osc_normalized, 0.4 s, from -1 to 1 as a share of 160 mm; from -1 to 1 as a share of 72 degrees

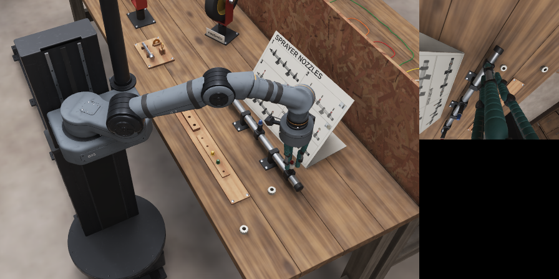R 416 555 115, 3 4 -100, 97 -26 2, 25. Base. Camera 1163 -137 1426, -56 29 -77, 46 89 0

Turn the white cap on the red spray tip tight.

[0.000, 0.000, 0.000, 0.014, 0.026, -0.629, 0.69, 0.000, 0.000, 0.000]
